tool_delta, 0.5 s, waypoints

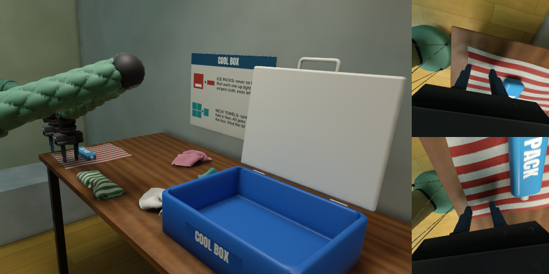R -597 490 1316, 0 100 0, 76 0 65, 40. L -715 489 1451, 0 100 0, 75 0 66, 41. Camera 525, 1 27 96, 100 -3 0

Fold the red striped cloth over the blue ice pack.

R500498516 L500499517500501500500
